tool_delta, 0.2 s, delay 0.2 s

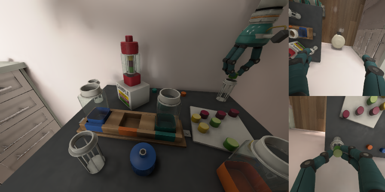R 350 122 359, 1 100 0, -100 1 -3, 18, tips 0 -17 146, 12 17 146, -12 18 146. L -399 -62 268, 0 100 1, -100 0 5, 126, tips 0 75 145, 12 -74 147, -12 -74 147. Base. Head 4 33. Camera 255, 0 55 84, 100 0 0

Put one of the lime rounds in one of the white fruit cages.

R500499513500500500485t500505498i500496499m500497499 L500500500 B500500500
